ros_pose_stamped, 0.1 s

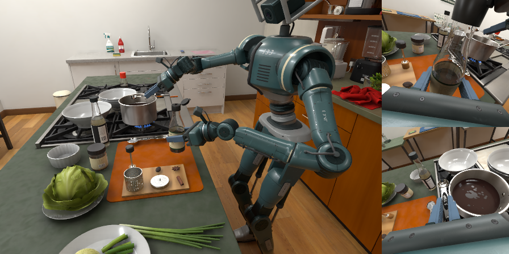R 595 -73 191, 81 -3 -58, -4 -100 1, 13. L 510 177 109, 77 -55 -31, -58 -81 0, 57. Base. Camera 587 939 513, -16 -88 -44, -98 18 -1
right_pose: {position: {x: 0.5954, y: -0.0727, z: 0.1908}, orientation: {x: 0.890, y: -0.015, z: 0.455, w: 0.012}}
right_gripper: {position: 0.0130}
left_pose: {position: {x: 0.5097, y: 0.1770, z: 0.1089}, orientation: {x: 0.770, y: -0.248, z: 0.559, w: 0.179}}
left_gripper: {position: 0.0574}
base: {forward: 0.0000, left: 0.0000, turn_left: 0.000}

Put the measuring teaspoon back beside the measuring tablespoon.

right_pose: {position: {x: 0.6112, y: -0.0212, z: 0.1897}, orientation: {x: 0.889, y: 0.002, z: 0.458, w: -0.003}}
right_gripper: {position: 0.0078}
left_pose: {position: {x: 0.5094, y: 0.1779, z: 0.0789}, orientation: {x: 0.771, y: -0.250, z: 0.559, w: 0.177}}
left_gripper: {position: 0.0453}
base: {forward: 0.0000, left: 0.0001, turn_left: 0.000}
